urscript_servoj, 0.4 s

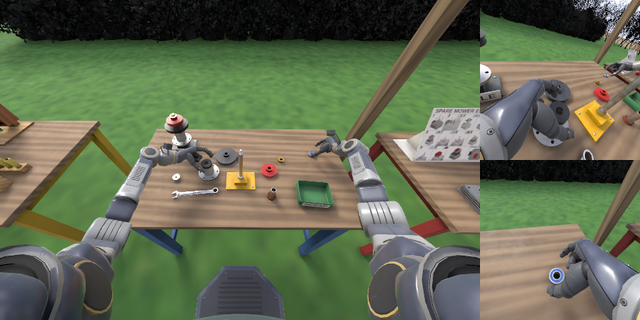R joints 39 55 -41 31 61 -38 7, 705 -405 847, 27 46 -85, 86 -50 0, 45, tips 15 6 124, 15 88 126, 7 44 74, -10 40 66, -22 39 60. L joints 41 44 -52 51 97 -65 -18, 586 158 886, -22 -79 -57, -96 27 0, 81, tips 15 1 124, 24 -94 125, 6 -95 125, -10 -41 66, -22 -39 59. Torso joints 616. Base. Head 0 50. Camera 112 0 1473, 64 0 -77, 0 -100 0
servoj([0.6765, 0.9582, -0.7174, 0.5447, 1.0651, -0.6707, 0.1228]) # right
rq_move(135) # right
set_thumb([0.015, 0.006, 0.124]) # right
set_index([0.015, 0.088, 0.126]) # right
set_middle([0.007, 0.044, 0.074]) # right
set_ring([-0.010, 0.040, 0.066]) # right
set_little([-0.022, 0.039, 0.060]) # right
servoj([0.7182, 0.7723, -0.9060, 0.8879, 1.6900, -1.1422, -0.3165]) # left
rq_move(41) # left
set_thumb([0.015, 0.001, 0.124]) # left
set_index([0.024, -0.094, 0.125]) # left
set_middle([0.006, -0.095, 0.125]) # left
set_ring([-0.010, -0.041, 0.066]) # left
set_little([-0.022, -0.039, 0.059]) # left
set_torso([0.616])
set_base([0.000, 0.000, 0.0000])
set_head([0.0016, 0.8737])

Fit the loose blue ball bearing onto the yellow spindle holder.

servoj([0.6176, 0.9642, -0.6579, 0.3949, 1.1540, -0.6040, -0.0350]) # right
rq_move(203) # right
set_thumb([0.015, 0.023, 0.124]) # right
set_index([0.015, 0.068, 0.126]) # right
set_ring([-0.010, 0.040, 0.065]) # right
set_little([-0.021, 0.039, 0.060]) # right
rq_move(40) # left
set_thumb([0.015, 0.002, 0.124]) # left
set_middle([0.007, -0.095, 0.126]) # left
set_ring([-0.010, -0.040, 0.065]) # left
set_little([-0.021, -0.040, 0.060]) # left
set_base([0.000, 0.000, 0.0001])
